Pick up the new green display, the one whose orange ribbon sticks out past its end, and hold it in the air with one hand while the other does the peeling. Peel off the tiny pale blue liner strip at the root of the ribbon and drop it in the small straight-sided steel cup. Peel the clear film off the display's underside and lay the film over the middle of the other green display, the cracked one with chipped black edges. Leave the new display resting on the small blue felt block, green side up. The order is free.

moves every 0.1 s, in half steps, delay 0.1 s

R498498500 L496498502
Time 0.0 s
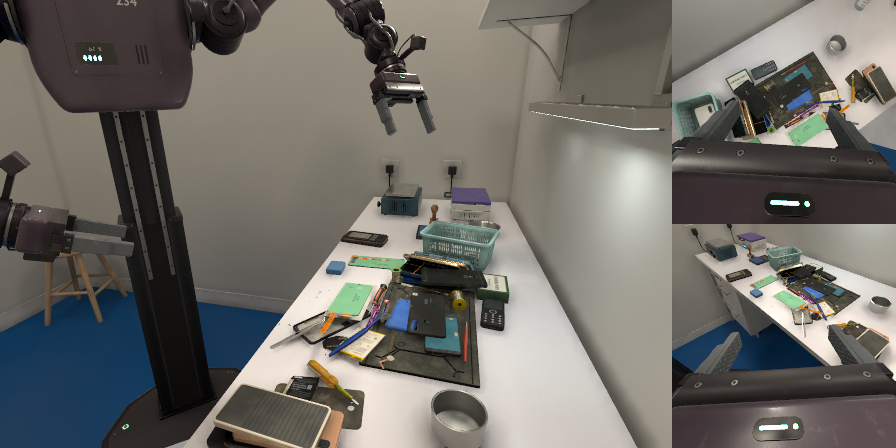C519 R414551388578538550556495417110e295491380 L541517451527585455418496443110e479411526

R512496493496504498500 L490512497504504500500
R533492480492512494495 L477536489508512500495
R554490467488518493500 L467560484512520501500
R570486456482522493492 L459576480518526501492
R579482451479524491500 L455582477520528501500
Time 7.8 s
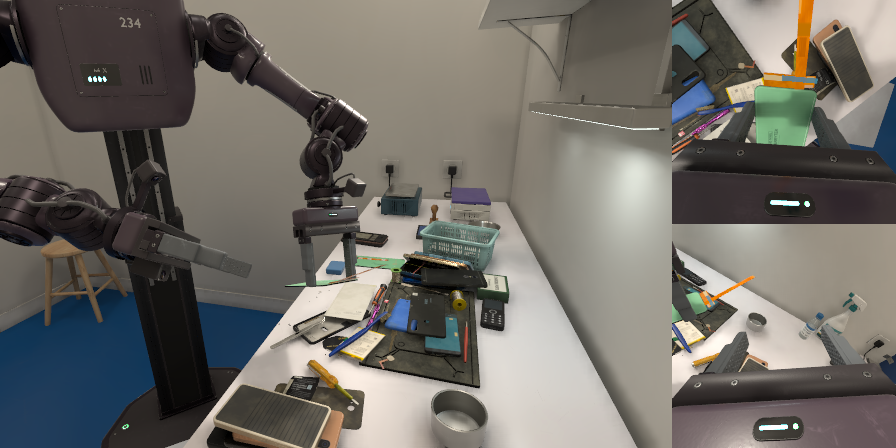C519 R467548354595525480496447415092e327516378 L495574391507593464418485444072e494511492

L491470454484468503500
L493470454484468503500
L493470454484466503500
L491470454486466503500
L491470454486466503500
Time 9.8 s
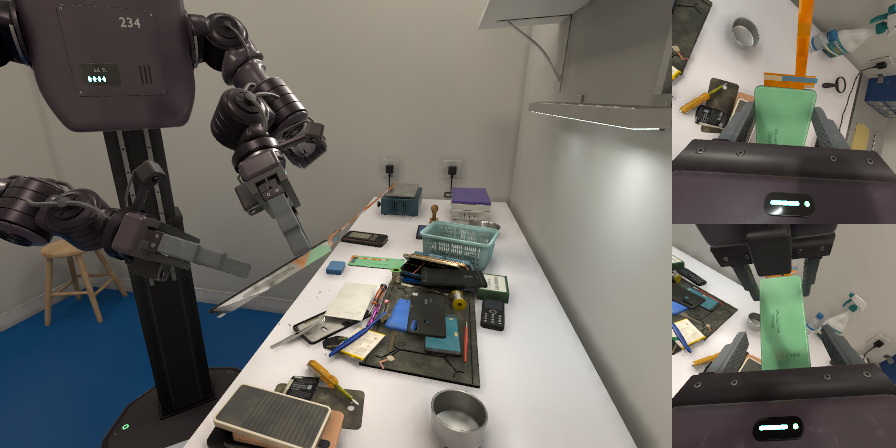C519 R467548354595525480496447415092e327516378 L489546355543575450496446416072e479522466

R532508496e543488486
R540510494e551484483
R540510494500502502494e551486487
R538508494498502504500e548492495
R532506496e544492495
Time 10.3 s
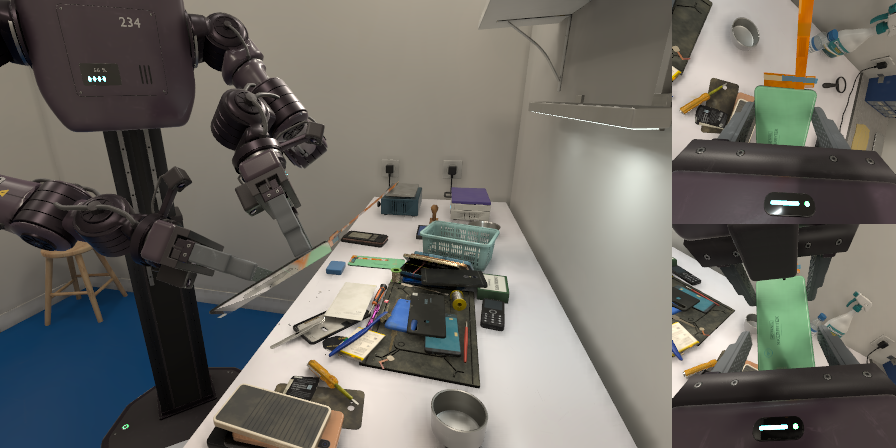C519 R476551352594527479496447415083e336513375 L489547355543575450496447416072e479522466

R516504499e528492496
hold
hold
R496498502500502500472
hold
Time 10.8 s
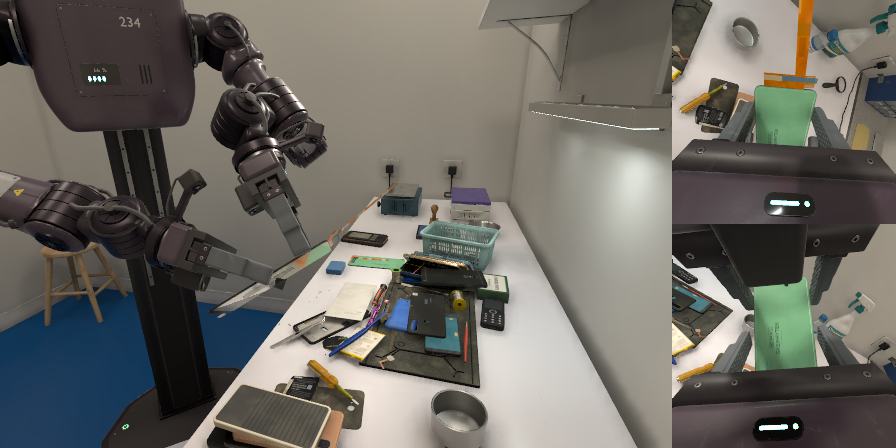C519 R480552352594527478496446416083e342512374 L489546355543575450496447416072e479522467

hold
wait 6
L498498500
hold
hold
L498498502500500500516
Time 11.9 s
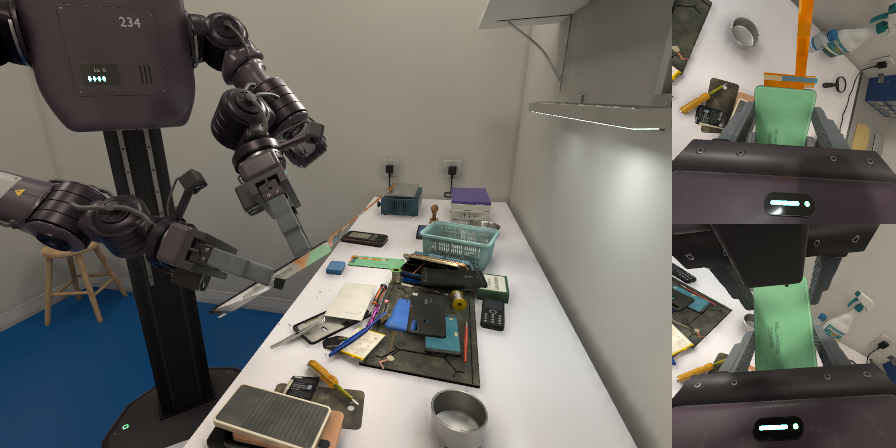C519 R480552352593528478496446416072e342512374 L489547355543575450496447416072e479522466

hold
hold
R498498502
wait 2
L496494504500500500490
L485474515
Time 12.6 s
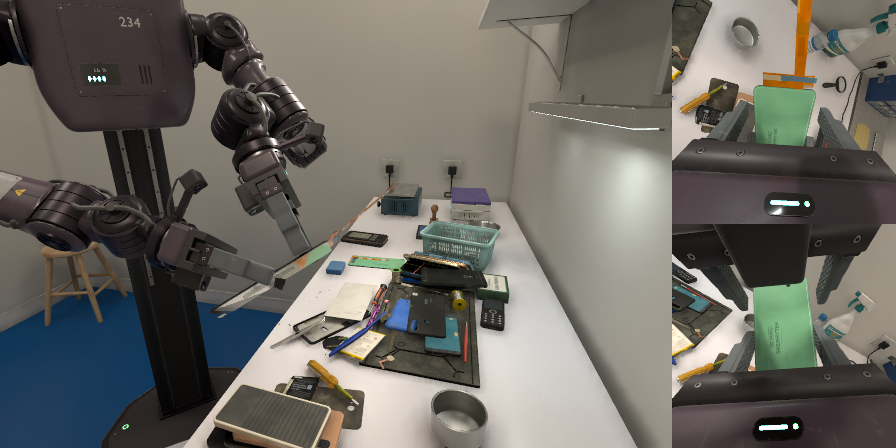C519 R480552352594528478496446416072e342512374 L489547355543576450496447416088e479522466

L474456528500500498479
L476452533498508494500
R498498502502500498500 L486460533497514490478
R498498502516504495500 L499478522497518486500
R500498502532508492500 L511494509497522484495
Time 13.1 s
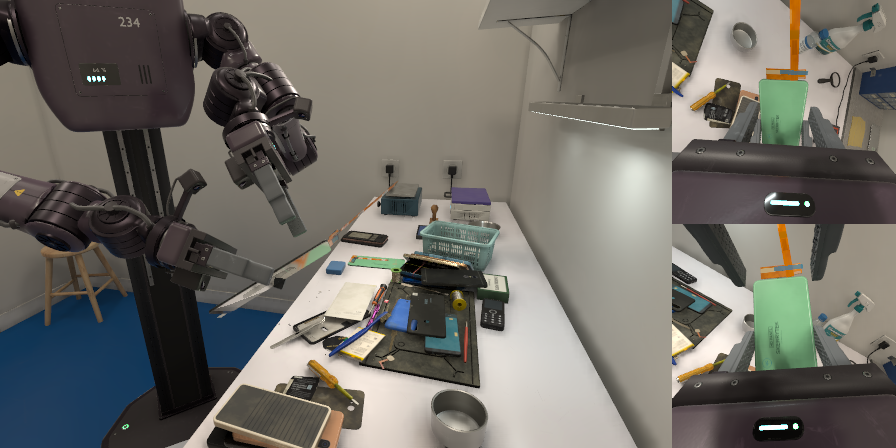C519 R480552352594527478496447415072e342512374 L485537361543573447489446417062e473527469

R500500502549514489500 L516500505497524484500
R498498500563520486500 L514502505495524486496
R496498502573522484500 L512502505495522486500
R496496502579522481500 L510502507495522486496
R496498502581524481500 L510500505495524486500
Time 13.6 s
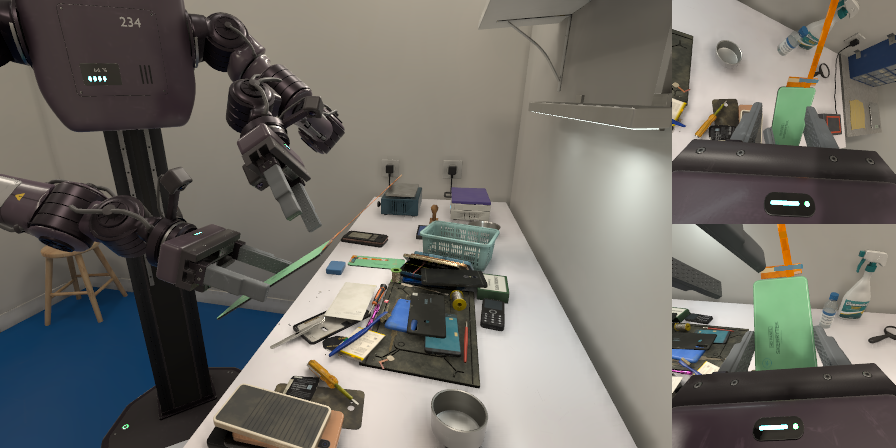C519 R480552352594528478478496402072e341518379 L489537363540565436464447423053e491515481

R498498500579524481500 L512502505495524484495
R498498502579524481500 L512502505495522484500
R498498500581524481500 L510500507497522484496
R496498500581524479500 L508500506497524484500
R496498500581524479500 L510502505495524484496
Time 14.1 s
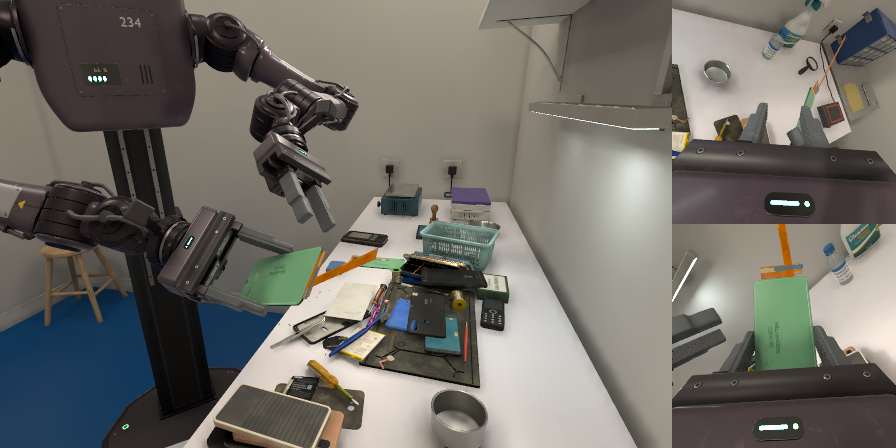C519 R480552352594528478465568436072e342526389 L493538364534557425441451436040e499503491

R496498502581524481500 L510504507495522486500
R498498502581524481500 L510502507495522486495
R498498500579524481500e527520545 L510500505495522484500
R498498500579524481500 L508502506495522484497
R496498500581524481500 L506504506495522486500
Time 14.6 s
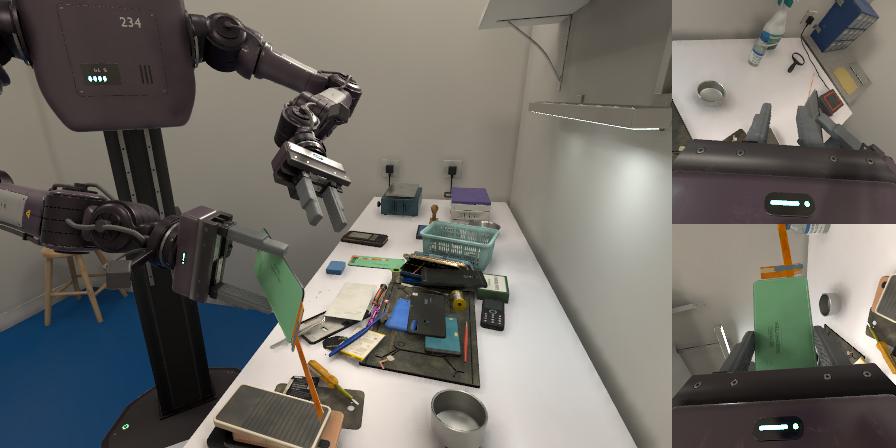C519 R480552352594527478474596511072e346532400 L496539366524549417422458453031e501496499

R496498500581522481500 L506504506497522484500
R496498502579522481500 L502508506497524484500
R498498502579524481500 L500510506495524486495
R498496500581524481500 L496512506495522486500
R498496502581524481500 L492512506495522484500
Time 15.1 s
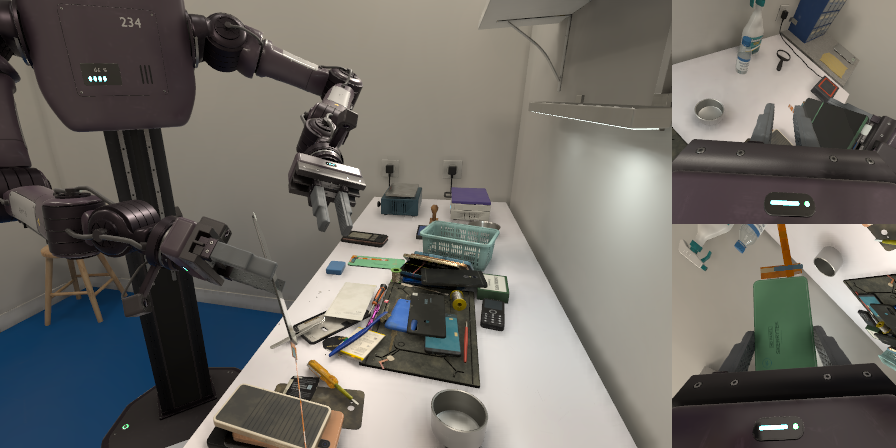C519 R480552352594528478500561579072e353535412 L498541367511544411409469473023e502492503

R496498502581524481500e515498511 L488516507497522484500
R496498500579524481500e502498494 L486516505497522484496
R496498498575522482500e502498492 L484518503495522484500
R498498500569520482500e502498494 L484518503495522486500
R498498500555516487500e502498494 L486520507495524486500
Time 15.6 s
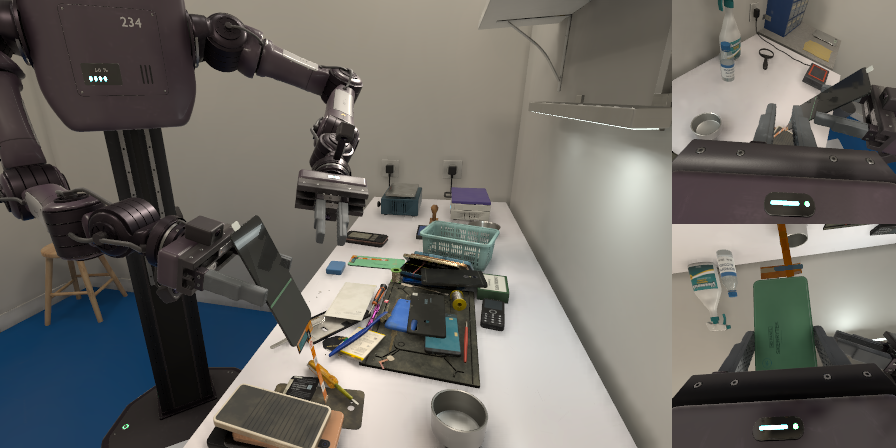C519 R480552352594528478526488596072e357536417 L496546368498539408402482494019e502492504

R496494498540510492500e499498488 L484518507495524484500
R491480486524500501500 L484518507497522484500
R486466473512490507500 L484518505497522484497
R484462467507486510500 L484518505495522484500
R486468471506486508500 L484522503495522486495
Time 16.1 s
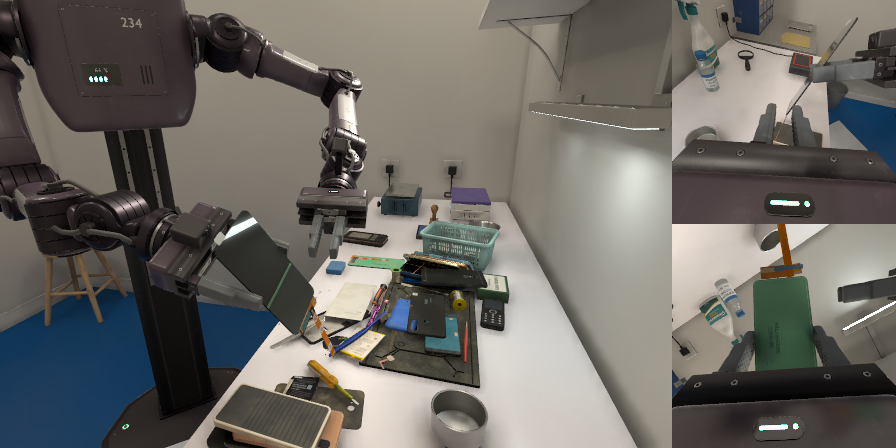C519 R479548349594531483530456585072e357534411 L492552370483537409401497517019e502494502

R491478482504492504500 L481526489497520488500
R494492496500496502500 L478528473497518488500
L478524461
L480518457
L486510473
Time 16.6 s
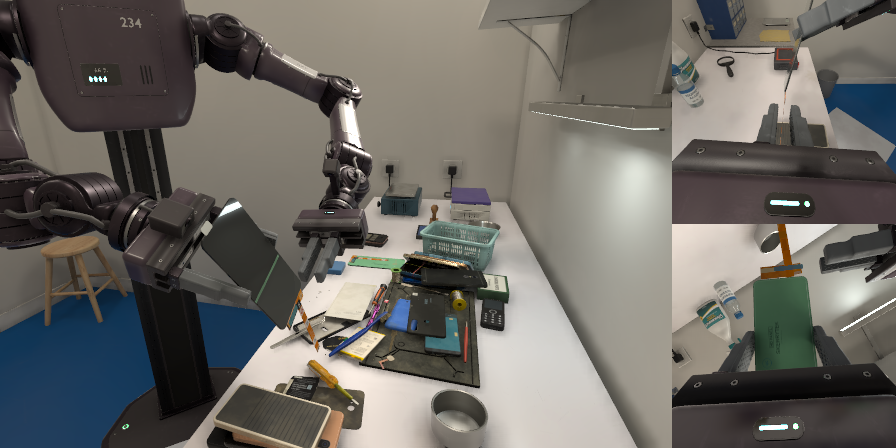C519 R477544345593536491526455586072e358531404 L488559364472536411406508533014e501499495

hold
R498496502
hold
hold
hold
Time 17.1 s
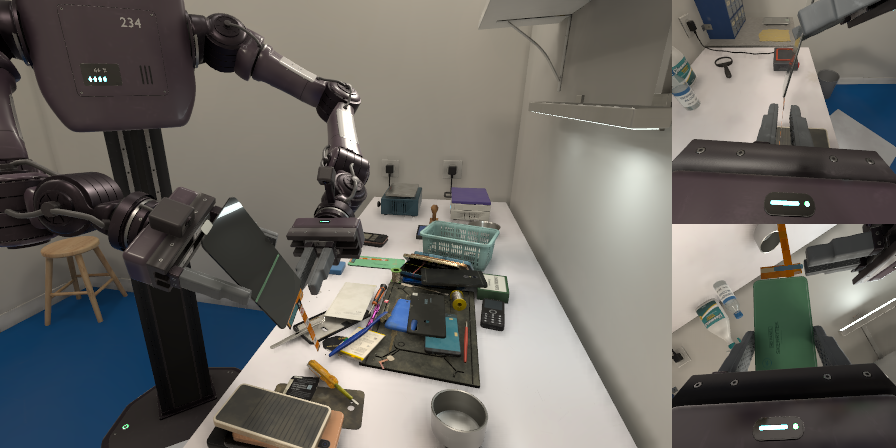C519 R477544345593535491526455586072e358531404 L487561361472537411406508533014e500501492

L498498498
hold
hold
hold
L494500496500502498500
L491504490500502498486
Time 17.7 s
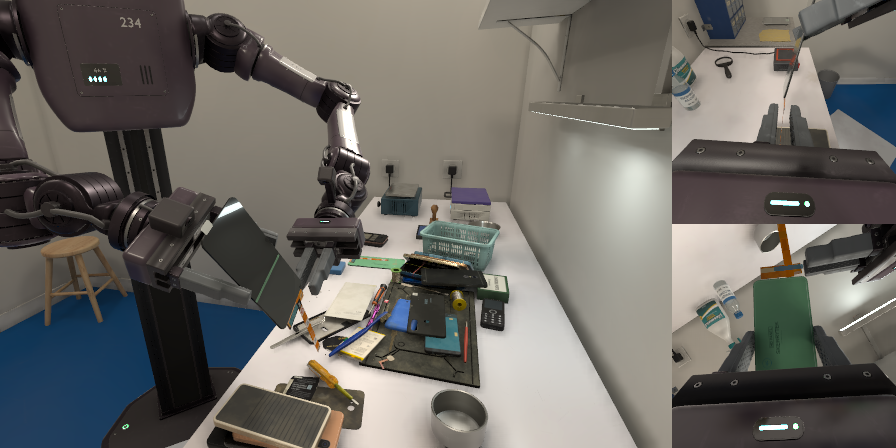C519 R477544344593535491526455586072e359531404 L487561361472537411406508533014e500501492

L494502492
hold
hold
hold
hold
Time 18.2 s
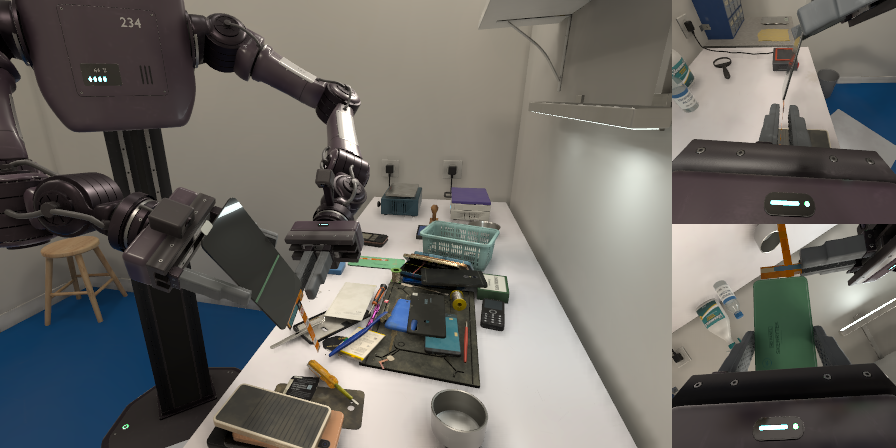C519 R477544344593535491526455586072e359531404 L486561359472537411406509533004e500502490

hold
hold
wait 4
L496498500498492496500
L494498500496484492500
L494498502495480490500
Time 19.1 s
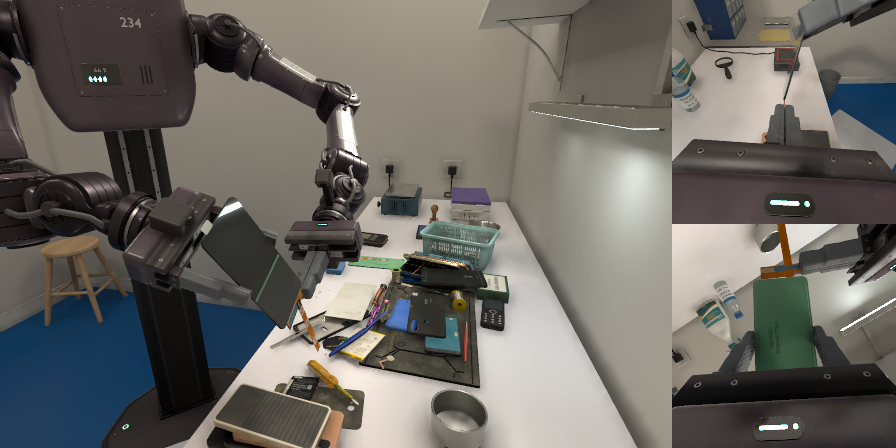C519 R477544344593536491526455586072e358531404 L486562359475537410405510531000e499502491

R498498502500502498500 L496496502495480490500
L496498500495480490500
L494498500493480490500
L490500501493480490500
L486500501496482492500
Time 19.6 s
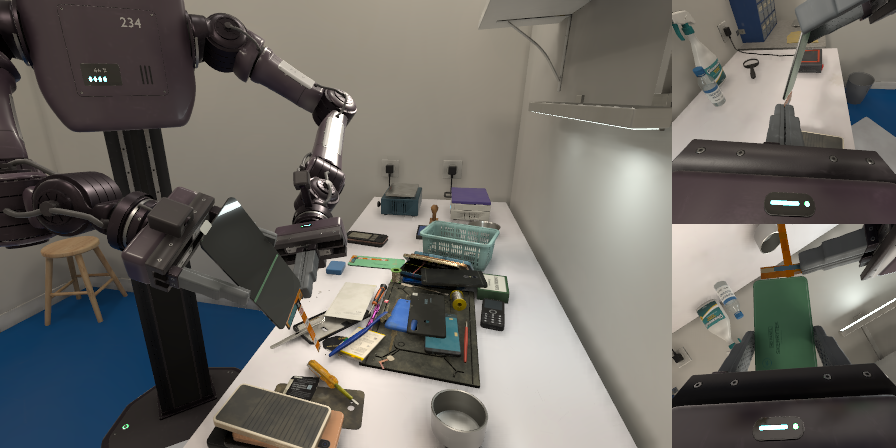C519 R477544345593536491526455586072e358531404 L486562359496534406403520511000e497506493

L480502499496486494500
L476502499496488492500
L474502499496486492500
L476502497496486492500
L478504495496484492500
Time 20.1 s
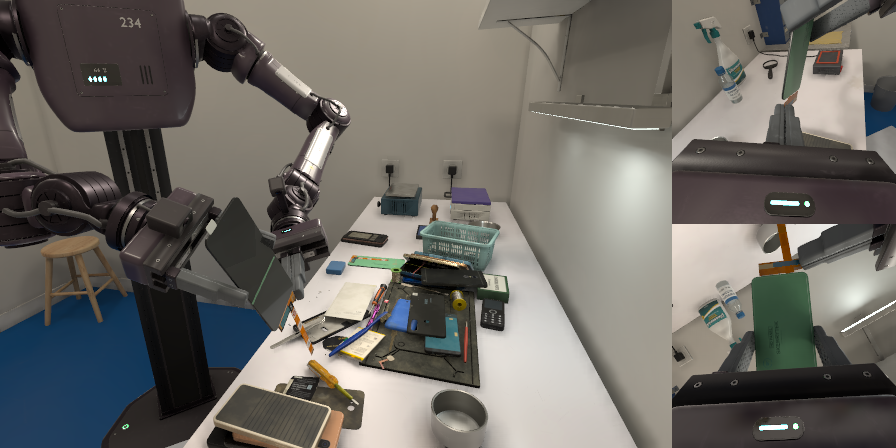C519 R477544344593536490526456586072e358531404 L483562359514530406404527495000e493512493

L482504495496484492500
L482504497496484492500
L478504501496486492500
L477498515498492496500
L480492527498496498500
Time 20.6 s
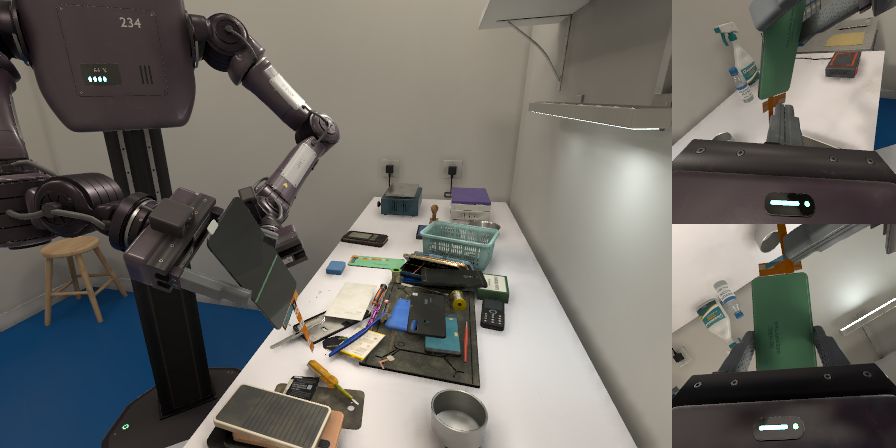C519 R477544344593535490526455585072e359531404 L478564358529525408408533480000e485520488

L487494523
hold
hold
hold
hold
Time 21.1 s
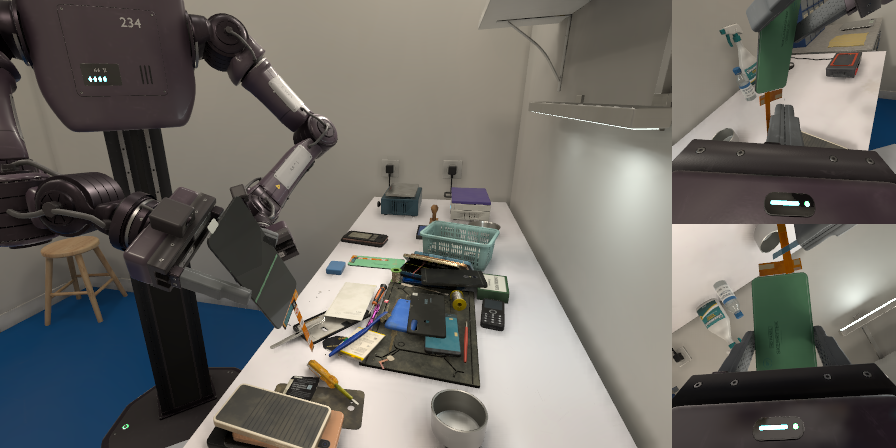C519 R477544345593535490526455586072e359531404 L475563362531524408408533478000e485521490

L496498502
L505498516
L520500535502500500500
L541502552506500500500
L557506559508500498500
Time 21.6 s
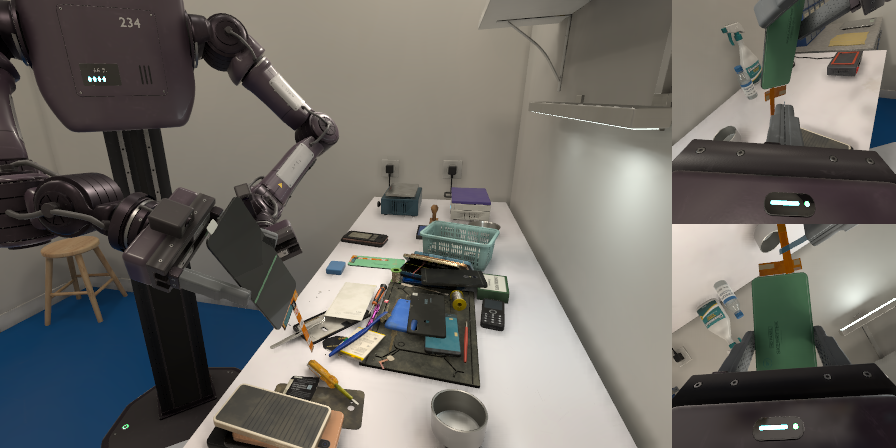C519 R477544344593535490526455586072e359531404 L477563366531524408408533478000e486519493

L571514542512500495500
L578526506516500495500
L583532473516498497500
L582534459518498497500
R500498500494498500500 L578534457520498495500
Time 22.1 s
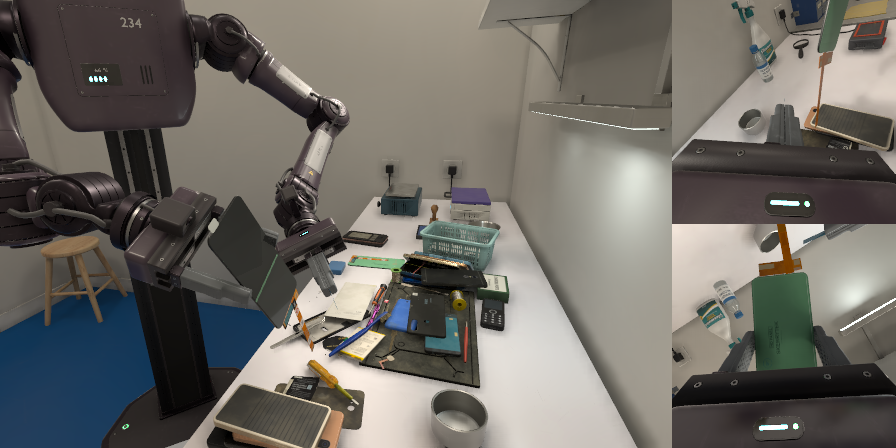C519 R477544345593535490526455586072e359531404 L498569371532534412409538482000e493511498

R506494504484496499500 L578534459518498495500
R512494505476496499500 L578534459518500497500
R516494505470494500500 L578532459518500497500
R520494503464492500500 L576534462518498495500
R520494503464492500500 L572540464518498495500
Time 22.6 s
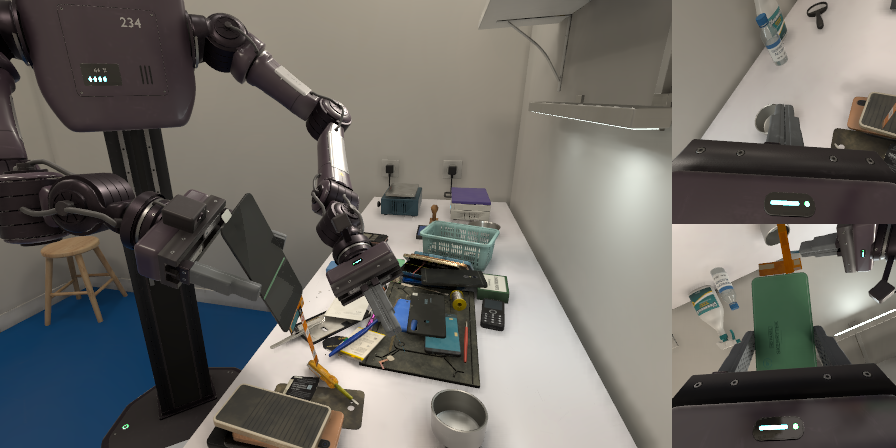C519 R481544345593534488523470593072e358531403 L520579359534547419411544488000e493512484

R518494503464494498500 L558548471518500495500
R518494505464494498500 L543556484514498497500
R518492505464492500500 L530558494512498497500
R518492505464492500500 L520552499510500497500
R520492505464492500500 L512534501506500498500
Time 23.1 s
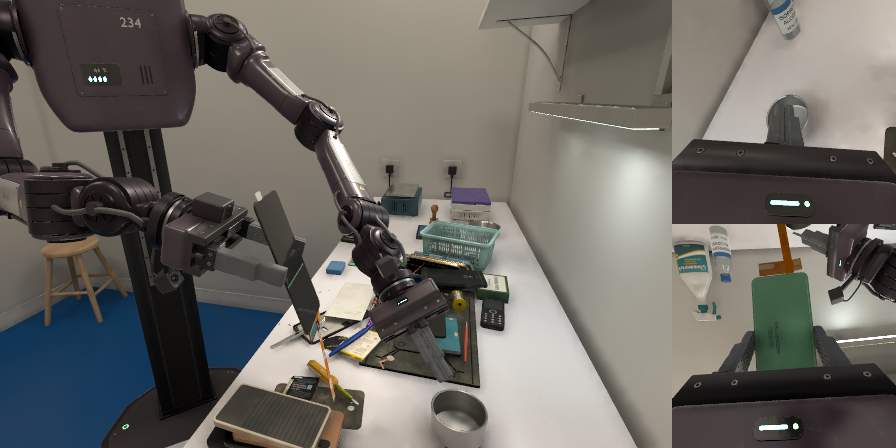C519 R487543346594529484515504599072e358529400 L536594352537557427413548494000e487514464

R520494505464494500500
R520492505464494500500 L498498502
R518494507464492498500
R518492507464492498500
R518494505466492500500
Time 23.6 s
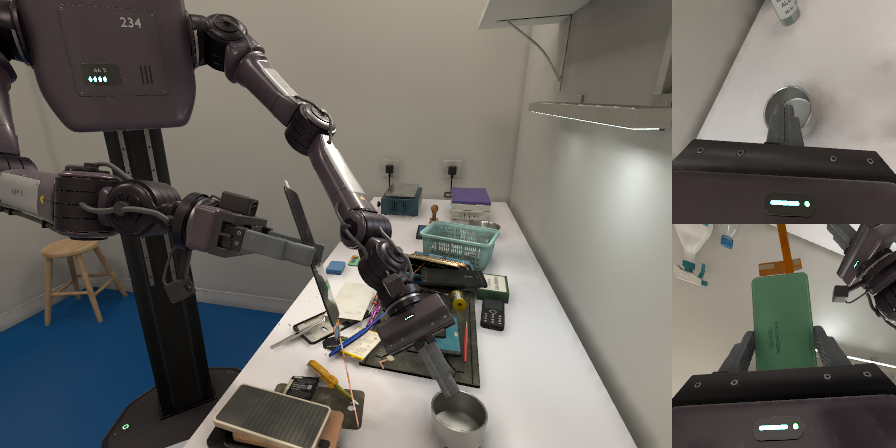C519 R494541347596522482509538592072e360526397 L538599352537559428413549495000e484514458

R518494505466492500500
R518492505466494500500
R516494505468494500500 L496496504
R512494505474494499500
R506494504484496499500
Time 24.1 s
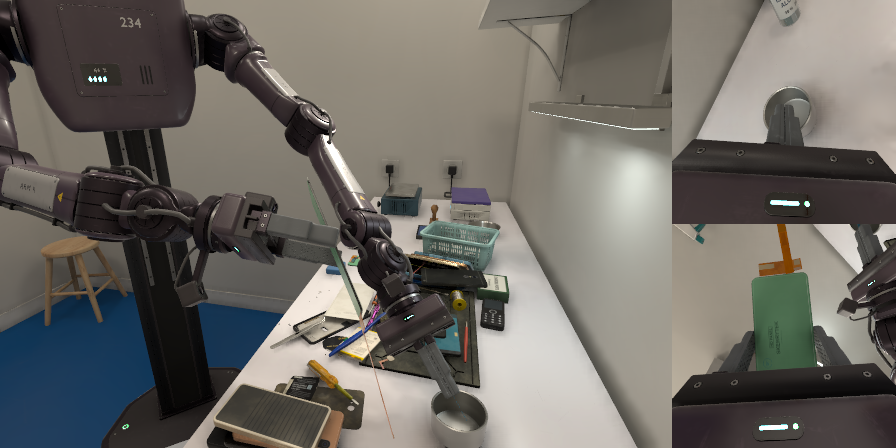C519 R500541347597516482503566575072e363523393 L538599352537559428413549495000e484514458

hold
hold
R496498502
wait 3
L496494502
hold
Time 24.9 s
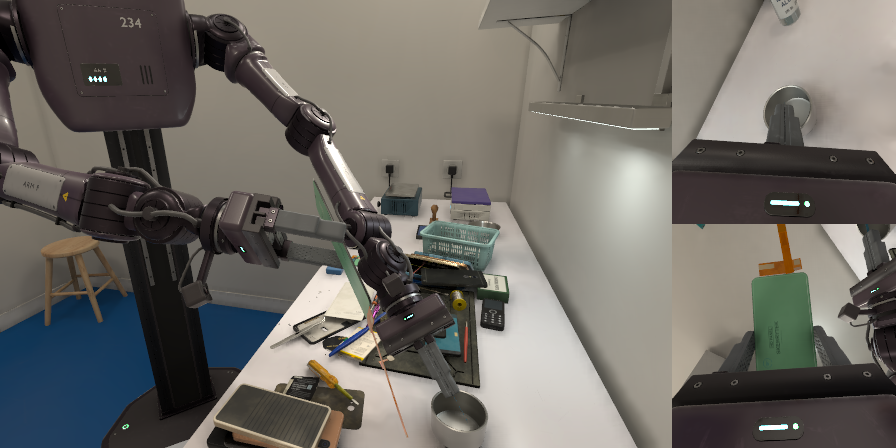C519 R501540348597515483502571570072e364522393 L538599352538559428413549495000e484514458

hold
L496496504
hold
L498496502500500500514
L498496502
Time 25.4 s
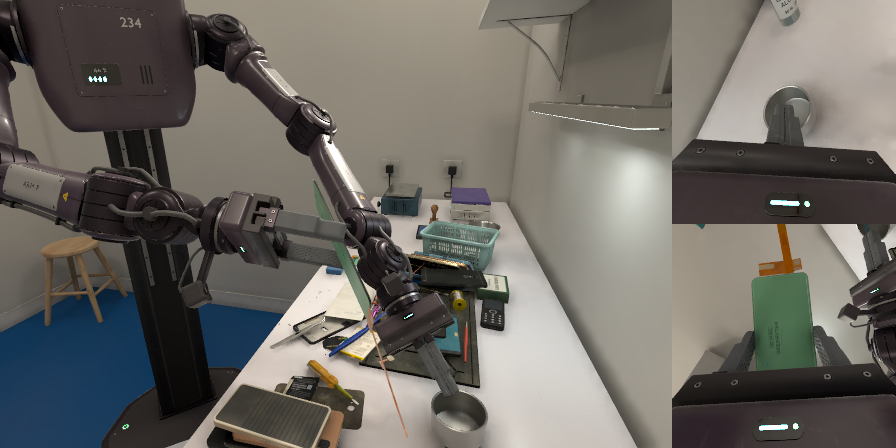C519 R501540348597515483502571570072e364522393 L538599352537559428413549495000e484514459

hold
hold
hold
hold
hold
